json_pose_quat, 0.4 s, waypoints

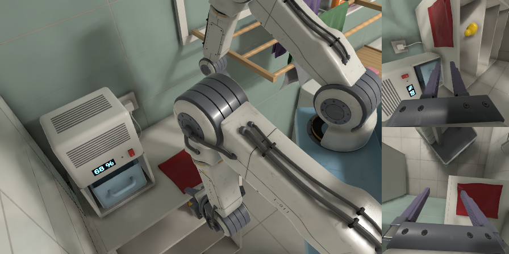R 544 -376 1010, -22 10 -97, 71 70 -9, 80. L 640 -101 993, 54 -54 -64, -46 45 -77, 24. Camera 464 331 1737, 22 -67 -71, -98 -18 -12
{"right": {"position": [0.544, -0.376, 1.010], "rotation": [0.123, -0.385, -0.915, -0.003], "gripper": 0.080}, "left": {"position": [0.640, -0.101, 0.993], "rotation": [0.162, -0.348, 0.837, -0.390], "gripper": 0.024}}

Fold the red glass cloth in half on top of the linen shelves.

{"left": {"gripper": 0.080}}
